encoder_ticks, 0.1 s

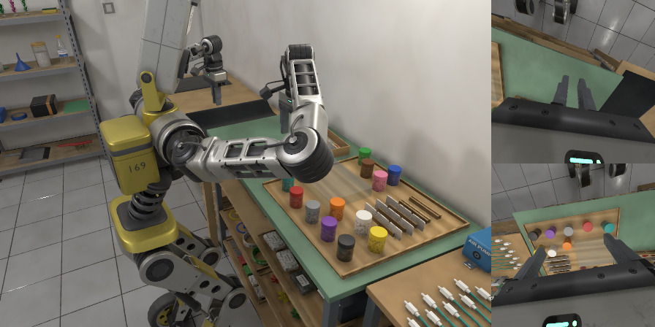R joints 124 62 -88 116 -60 111 -117, 325 -254 288, 0 0 -100, 4 100 0, 110. L joints 106 65 -74 124 -67 110 -116, 320 250 237, 0 0 -100, 0 100 0, 18. Torso joints 341. Base. Camera -177 -917 705, 40 76 -51, 87 -49 -5
3461,2755,1050,3373,1369,3311,714,110,3250,2784,1201,3460,1288,3300,734,18,341,0,0,2048

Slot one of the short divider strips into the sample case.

3397,2801,1013,3379,1278,3265,761,70,3249,2784,1202,3460,1288,3300,733,18,341,0,0,2048
